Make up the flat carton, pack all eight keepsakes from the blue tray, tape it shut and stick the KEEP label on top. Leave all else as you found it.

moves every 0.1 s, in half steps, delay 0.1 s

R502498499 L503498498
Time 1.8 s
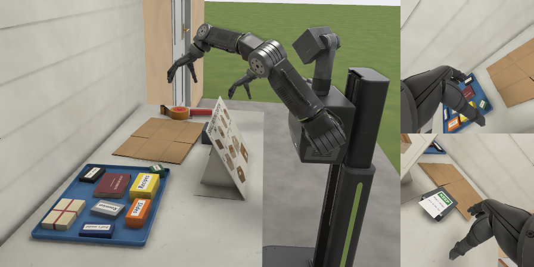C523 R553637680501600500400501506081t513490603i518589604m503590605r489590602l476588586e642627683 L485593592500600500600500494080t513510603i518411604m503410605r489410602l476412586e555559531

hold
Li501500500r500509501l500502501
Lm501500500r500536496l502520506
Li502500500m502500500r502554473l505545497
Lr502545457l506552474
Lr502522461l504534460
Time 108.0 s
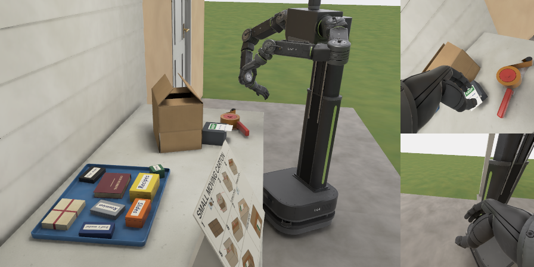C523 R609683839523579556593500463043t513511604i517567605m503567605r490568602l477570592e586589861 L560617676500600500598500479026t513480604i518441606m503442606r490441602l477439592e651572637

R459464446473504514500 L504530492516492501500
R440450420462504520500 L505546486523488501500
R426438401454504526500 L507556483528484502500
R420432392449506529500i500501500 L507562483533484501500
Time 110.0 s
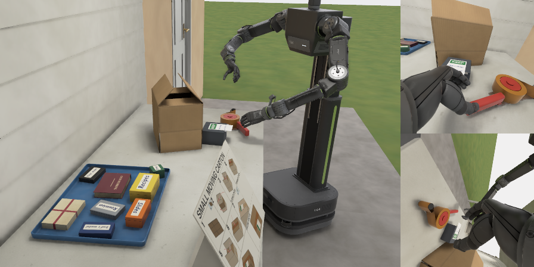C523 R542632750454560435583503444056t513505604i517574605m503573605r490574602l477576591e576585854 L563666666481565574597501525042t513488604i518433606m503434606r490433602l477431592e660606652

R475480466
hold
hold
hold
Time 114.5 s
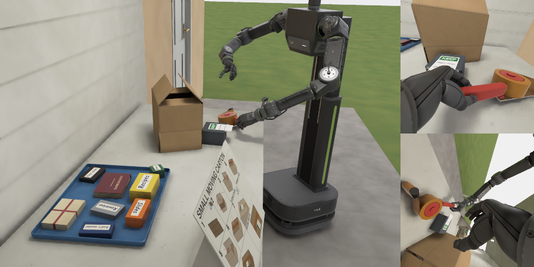C523 R539629746451553431582502443056t513505604i517574605m503573605r490574602l477576591e576588851 L554666676489575565598500518015t517475604i518446606m503448606r490450602l477452592e649602652

L414408545466536497500e400430498
L413412553466538500500e397440515
L418414561465540503500t498468484i498525489e398444527
L425416571465540503500
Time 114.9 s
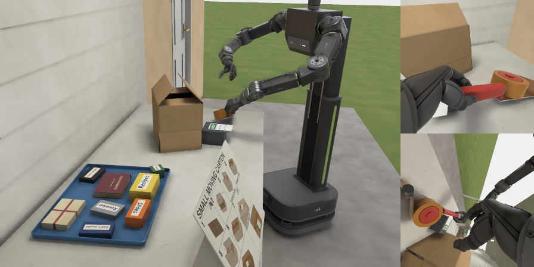C523 R539630746451553431582502443056t513505604i517574605m503573605r490574602l477576591e576588851 L540653683502586550600500496015t517475604i518446606m503448606r490450601l477454591e633591652

L432418581465540506500
L438420589466540507500t497468484i500526488
L447424597465542510500
L456428603467542512500t495468484m501511495l501500500
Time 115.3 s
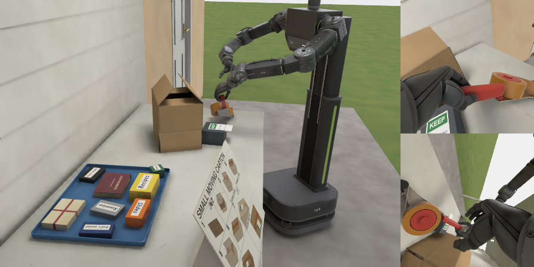C523 R539630746451553431582502443056t513505604i517574605m503573605r490574602l477576591e576588851 L529640697509595531596500473015t517474604i518446606m503448606r489450601l477454591e619582659

L471430610466542515500e436452548
L483434613466542517500e444448545
L497440616467542519500
L507446613468542521500t496467484i498525489
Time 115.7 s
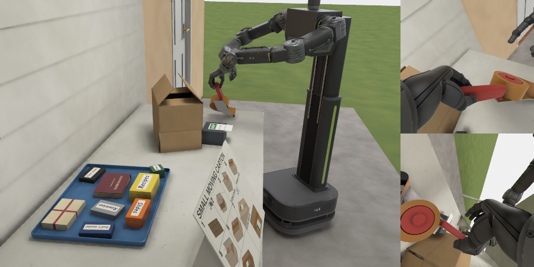C523 R538630746451553431582501443056t513505604i517574605m503573605r490574602l477576591e576588851 L525630714505599509587500451015t515475604i518446606m504448606r489449601l477454591e609574667

L513456594474536519500
L514466571481528514500
L510478542490518510500
L508488521t498466483i498522490m500510495l501500500
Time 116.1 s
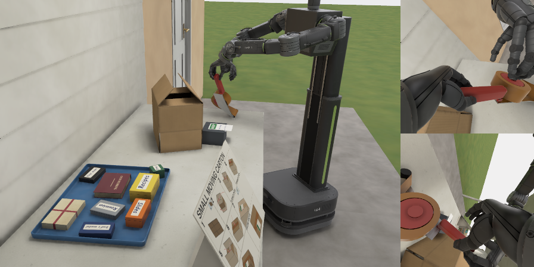C523 R539630746451553431582501443056t513505604i517574605m503573605r490574602l477576591e576588851 L526624727497600495577499436015t513476604i518448606m504448606r489448602l477454591e605570671

hold
hold
Lt500465483i495519491r501505498
hold
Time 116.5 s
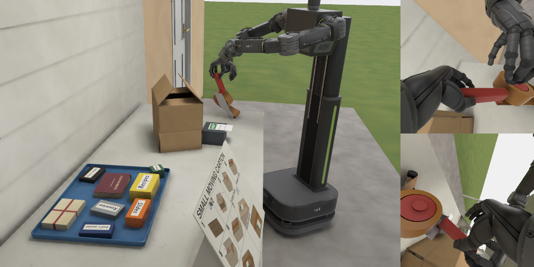C523 R538630746451553431582501443056t513505604i517574605m503573605r490574602l477576591e576588851 L526624728496600495576500435015t509478604i524451605m503448605r490447602l477453591e605570671

hold
Lt505464483i492515493
L506496498
Lt507463483i492516493r500506498l502501500
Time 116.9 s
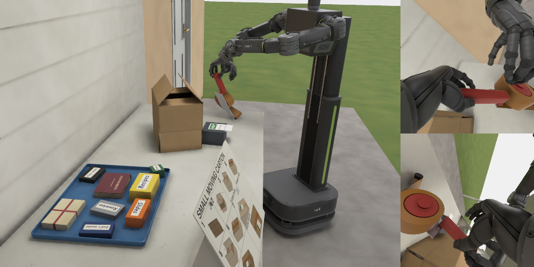C523 R539630746451553431582501443056t513505604i517574605m503573605r490574602l477576591e576588851 L526624728496600495576500435015t508478604i523451605m503448605r490446602l476453591e605570671

L506496498
Lt508464483i496519492
L503496498500500500500
Lt507466484i501522490m501512495r501506498
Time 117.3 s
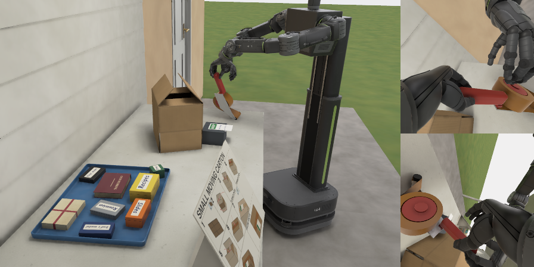C523 R539630746451553431582501443056t513505604i517574605m503573605r490574602l477576591e576588851 L526624728496600495576500435016t511476604i518447606m503447606r490446602l476454591e605569671

L504498499
R500504490497500500500 L504498499
R496514478492500499500
R489530461482502496500
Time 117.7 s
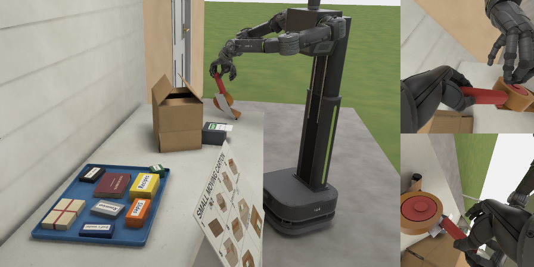C523 R538631745451552430582500443056t513505604i517574605m503573605r490574602l477576591e576589850 L526624728496600495576499435016t511476604i519448606m503447606r490446602l476454591e605569671

R480542445476502495500
R477548438476504495500
R474544437482502496500
R474538440
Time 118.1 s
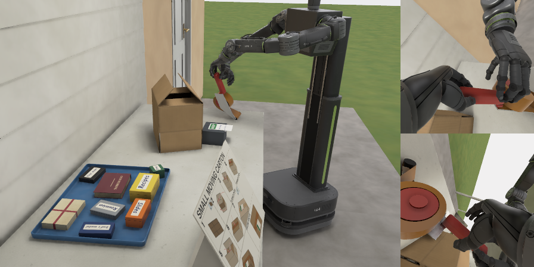C523 R534637735452544424581490443056t513505604i517574605m503573605r490574602l477576591e577601840 L526624728496600495576499435016t511476604i519448606m503447606r490446602l476454591e605569671

R472532444e486526426
R473526448t500506500i500494500m500494500r500494500l500494500e482516431 Lt507466483i498523489
R476522456500502500500t500512500i500489500m500489500r500489500l500489500e486510439
R480520462t500512500i500488500m500488500r500488500l500489500
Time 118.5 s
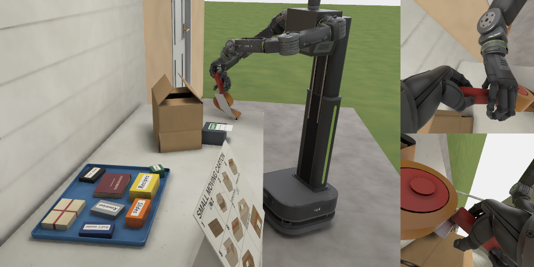C523 R529643727452543423581488443046t513510604i517569605m504569605r490569602l477569592e575605828 L526624728496600495576499435016t512476604i518447606m503447606r490447602l477454591e605569671

R482518468t500511500i500488500m500488500r500488500l500489500
R487512475t500505500i500495500m500495500r500495500l500495500
Ri500495500m500496500r500496500l500496500
Rt500503500i500498500m500498500
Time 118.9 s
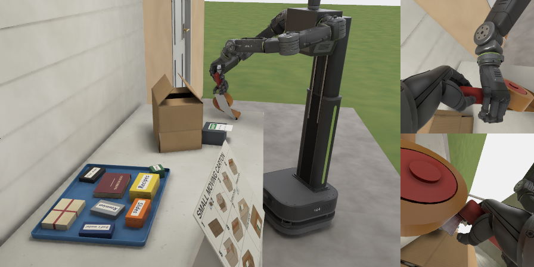C523 R527645722452543423581488443027t513519605i517558605m504558605r490559602l477560592e574606822 L526624728496600495576499435016t513475604i518447606m503447606r490447602l477455591e605569671

Rt500503499i500497499
Rt501511498i500494499m500496499r500493500l500493500
Rt500504500i500496500m500495500r500495500l500495500 Lt505467484m501512494l502500500
Rm500495500r500495500l500494500
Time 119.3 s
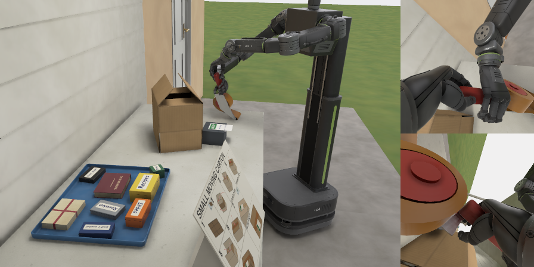C523 R526645722452543424581488442015t513526603i517553605m504554605r490553602l476555592e574606822 L526624728496600495576499435016t512475604i518447606m503447606r490447602l477455591e605569671

Rt499500501i500497501m500496500r500495500l501494500
Rt499503500i500496500m500495500r500495500l501494500
Rt500504500i500495500m500495500r500495500l501494500
Rt500504500i500494500m500495500r500495500l500494500
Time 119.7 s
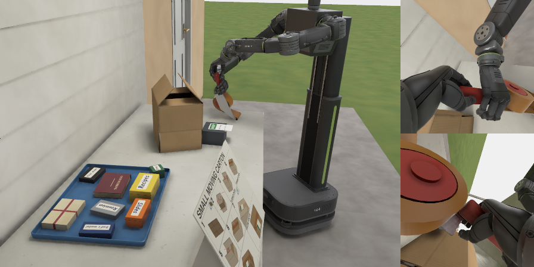C523 R526645722452543424581488442009t512527604i517549605m504549605r490548602l477548592e574606822 L526624728496600495576499435016t512475604i518447606m503447606r490447602l477454591e605569671

Rt500504500i500495500m500495500r500495500
Rt500504500i500494500m500495500r500495500
Rt500504500m500496500r500497500l500499500
Rt500504500i500499499
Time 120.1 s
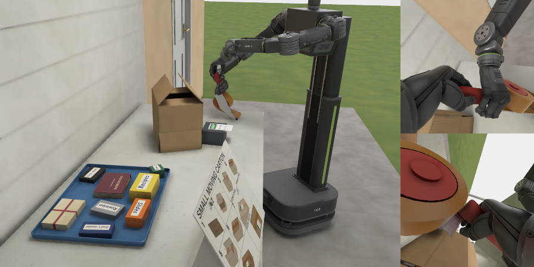C523 R527645722452543424581488442000t513532604i518546607m504543605r490542602l476544592e574606822 L526624728496600495576499435016t511475604i518447606m503447606r490446602l476454591e605569671

Rt500504500 Lt507468485m501513494r500505498l502501499
Rt501509497i499489496m500498499r500496500l501499499
Rt502519491i499483493m500495497l501498499
Rt504527485i498479490m500493495
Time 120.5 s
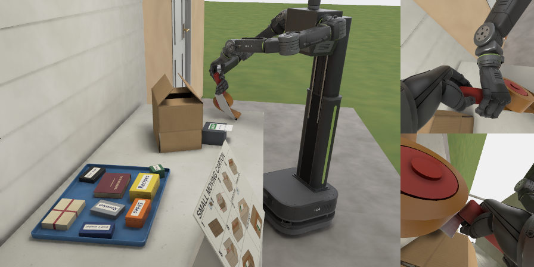C523 R527645722452543424581488442000t513535604i518545606m503541605r490540603l477543591e574606822 L526624728496600495576500435016t511475604i518447606m504447606r490446602l476454591e605569671

Rt503524487m501494496
Rt501517492i498487494m501497498
Rt510521490i499498499m500501501r500501500
Rt523526486i502526503m498524509r498511504l498505501
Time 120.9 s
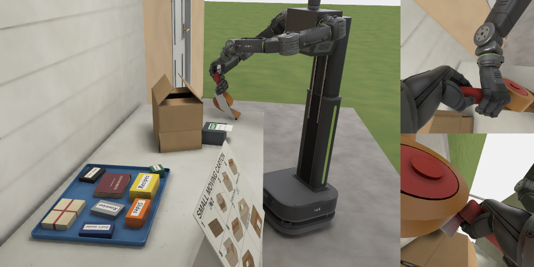C523 R526645722452543424581488442000t514539602i521542605m504539603r490538602l477542591e574606822 L526624728496600495576500435016t511475604i518447606m504447606r490446602l476454591e605569671

R500502500t531533479i502553496m498558505r494543504l489521502 Lt508467484
Rt531537470i505567479m500577489r493569490l488541495
Rt517539463i501552476m502563478r496567477l490548485
Rt507540462i499528481r501540480l497537482 Lt507468485i499526488l502500500
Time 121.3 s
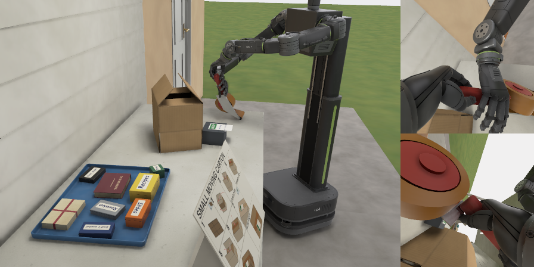C523 R526645722451542423581490442041t541548598i524601598m502603605r483591604l466571592e574606823 L526625727497600494576498435016t513475604i517446606m504447606r490446602l476455591e605570671

Rt509536464i499508493m501513489r503516487l498517489 Lt504466483i499523490m500512494r500504499l501499501
Rt506532470i500490506m500499500r502505495l500506495
Rt501525481i497446513m500459516r502480512l500495503
Rt492517487i495422488m501419499r504435510l508464511
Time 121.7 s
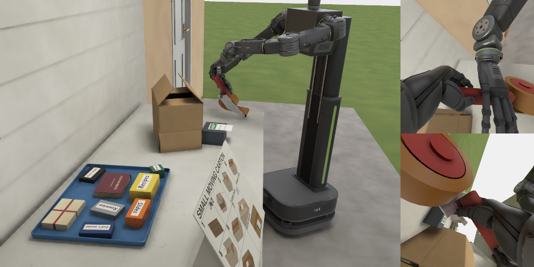C523 R527644722450540423581491442046t551549594i522601595m504615597r486615588l464597578e574606824 L526626727497600494576498436016t510475603i520446607m503445607r489444603l477454592e605570672

Rt481509492i496434462m501418466r506415479l516437492
Rt482507491i498467459m500449452r505437454l516442467
Rt488502494r503475453l514469461
Rt493502495i500498481m500498482r501498475l506494473
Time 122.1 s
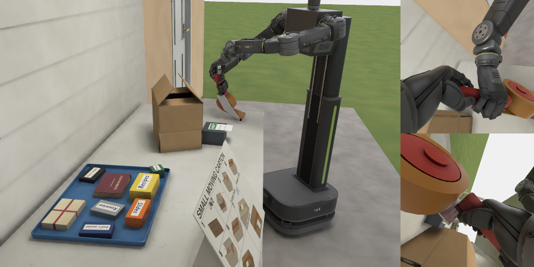C523 R526645721452543424581490443000t533552589i517533570m504532570r492530569l478534569e573606822 L527625729496600495576499435016t509476604i521449606m503446606r489442603l476453592e605570672

Rt494503495i500502482m501502483r500502478l503499475 Lt509465482i496519491
Rt494502496i500505482m501503483r500504480l501503474 L504496499500500500500
Rt497502496i500507481m501505482r500505479l500504472 Lt511465482i494517492
R500504507t499502496i501508481m500509482r499508477
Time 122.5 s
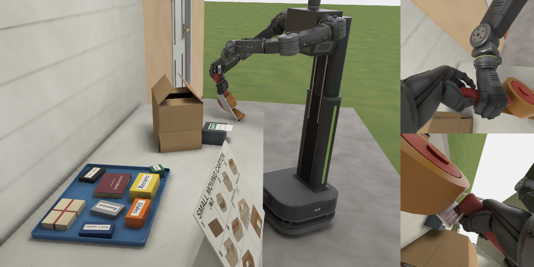C523 R527645721453545424581488443000t528553585i516530568m505529567r492527566l479529566e573605821 L527625729496600495575500434015t507476604i524451605m504446606r490441603l476452592e605570672

Rm500510480r499510477l500505472
Rt500502499i501508480m500511481r499510477l501506472 Lt513465482l503502499
Rt500501501m501510480r499511476l501506473
Rr500509478l500507471 L503498493t512471489i501513495m500509497r501507498l503502499
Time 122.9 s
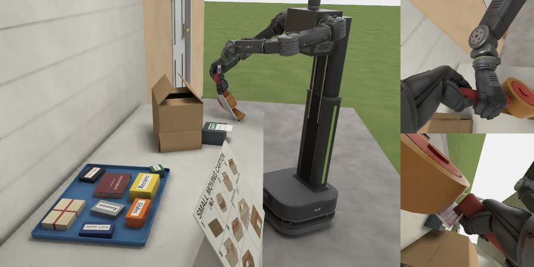C523 R527645721454545424581488443000t529552585i516528566m504527566r492525565l480527565e573605821 L527625730496600496574500433016t506476603i516449605m503445606r489441603l475452592e605570672

Rt499501501r500509477l501507471 Lt504490498i501504499m500503499r500502499l501501500
Rt499501501i501509480m500511480 Lt500501500i500499500m500499500r499500500l500499500
Rr500510477 Li499499500m500499500r500499500
Rm500512480l502509473 L501500492t500502500i499499500m500499500l500498500
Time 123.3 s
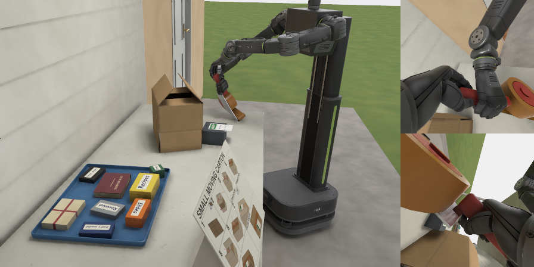C523 R527645721454546424581487443000t530551587i516527565m505526565r493524564l480526564e573605821 L527624730496600496575500433020t505477604i516447606m503442607r489437603l474450592e605570672

Rr499511477l502508472 Lt500503499i499499499m500500499r500500499l501497500
Ri501510480l502509473 Lt501506500i499495499m500497499r500498499l501493500
Rl502508472 Lt504509500i500490499m500492498r499494499l501486500
Rr499511476l501509472 Lt506506501i501489499r499494499l501488500
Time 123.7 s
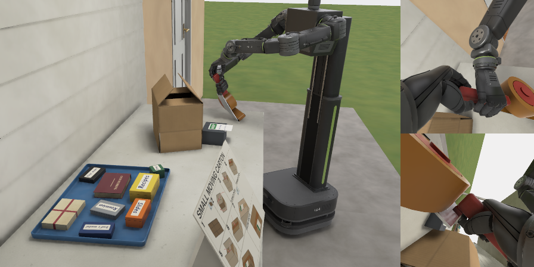C523 R526645722454546424581486443000t530551587i516527565m505525565r493523563l481526564e573605821 L527624729496600495575500434030t506482603i515441605m503437606r490432602l475443592e605570672

Rl502508473 Li502493500m500495498r499496499l501491499
Rl501510473 Lt504501501i502499501m500499500l502496499
Rl501509472 Lm500502500
Rr499511476l501510472 Lt501499500i500502500r501501500
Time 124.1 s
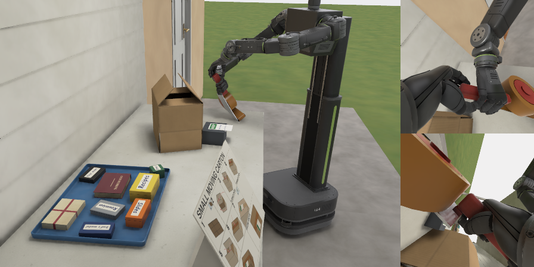C523 R526645722454545424581486443000t530551587i516527565m505525564r493522563l482525564e573606821 L527625729496600495575500434039t512486604i518435606m503433605r489428602l476434592e605570672

Rl502509473 Lr501502500
Rm499513481l501510473 L502496499m500503500
Rr499512475l501510472 L500476497500498500500r500502500
Rl502509473 L502454496r500503500
Rl501510473 L502432496m500503500
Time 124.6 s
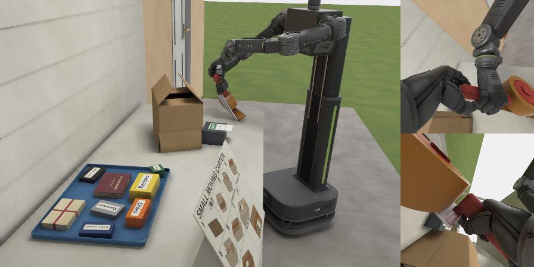C523 R526645722454545424581486443000t530550587i516527565m504525564r493522563l482525564e573605821 L527622729497600495576499435037t512485604i517436605m504433606r490429602l477434591e605569671

R500498500m500513481l502508472 L503420498
R501484502l501509472 L504412499r500502500
R500466500l501510472 L504406502r500503500e496452498
R501450502l502509473 L504398502r500504500e496444498
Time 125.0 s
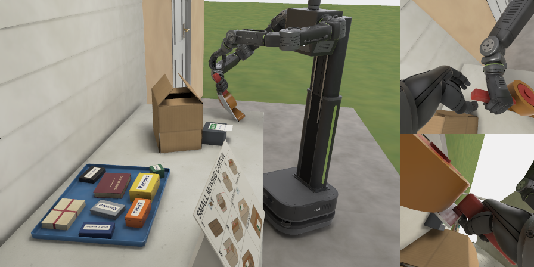C523 R526643722452544424581487442000t530550588i516527565m505525564r493522563l482525564e573605822 L527608728496600495576500435036t512485604i517436605m504436605r490432602l477434591e605562670

R503440500l501510473 L506392501r500504500
R504438502l500508473 L506406501
R506440501 L506426501
R503458500r500512475 L504456499
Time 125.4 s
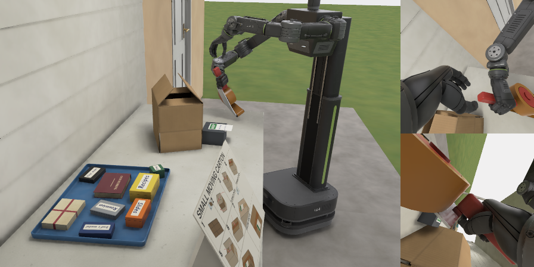C523 R526634722451543424581489442000t530550588i516527565m505525564r493522563l482525564e571602826 L527593729496600495576500435036t512485604i517436605m504436605r490436602l477434591e605554670

Ri501511481l500510473e492482499
Rm500514482
Rl500508473
Rl499509473
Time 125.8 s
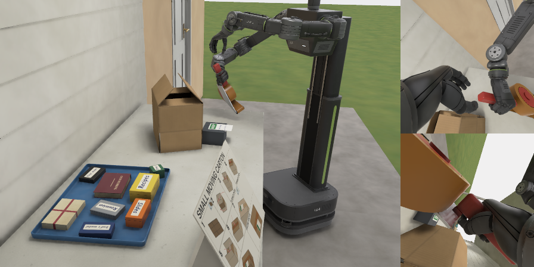C523 R526631722452542423581488442000t530550588i516527565m505525564r493522563l482525564e570600827 L527590728496600495576499435036t512485604i517436605m504436605r490436602l477434591e605552670

Rl500508474
R496496505504502499500r499512475l500510474 L504500502500498500500t500506500i500495500m500494500r500494500l500495500
R485494513507508500500l501508474 L502500503t500512500i500489500m500488500r500488500l501492500
R461492531514518502500l500510473 L500500507501496502500t500517500i500484500m500484500r500484500l500488499
R431490552518532504500l501509474 L499500513501492502500t500517500i500486500m500484500r500486500l500488497
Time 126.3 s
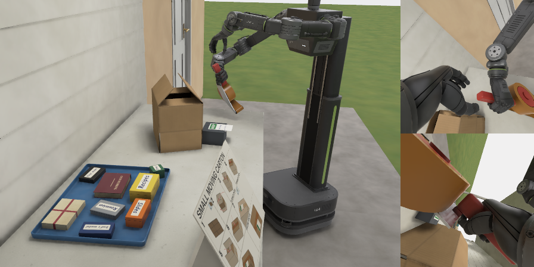C523 R523631724448544427579491439000t530550588i516527565m505525564r493522563l481525564e570598828 L527590729496600495577500436056t512495604i517426605m504426606r490425602l477425591e605552670

R408484571523542508500i501511482l500510474 L500500517501490502500i500491500r500491500
R396476585523548511500l500509473e479440540 L500502520500490500500i500495500r500494500l500494497
R395468593519550513500l500510473e480434541 L497502520500490500500r500497500
R395460598515550514500m499514483l500510474e481430538 L497502520502488499500
